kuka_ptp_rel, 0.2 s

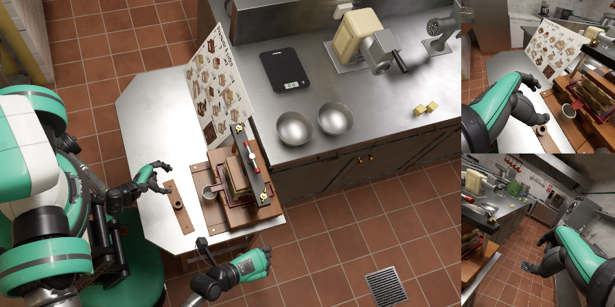R joints 39 83 -45 121 -141 34 -119, 519 -287 305, 41 20 -89, 91 0 42, 28, tips 15 17 124, 15 77 126, 7 43 74, -10 40 66, -21 39 60. L joints 0 10 -61 125 -57 -110 132, 334 46 181, 71 -14 -69, -20 -98 0, 62, tips 15 -8 124, 24 -85 125, 7 -86 125, -10 -40 66, -21 -39 60. Torso joints 418. Base. Camera 287 -432 1424, 20 37 -90, 95 -30 9

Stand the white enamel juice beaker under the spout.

END
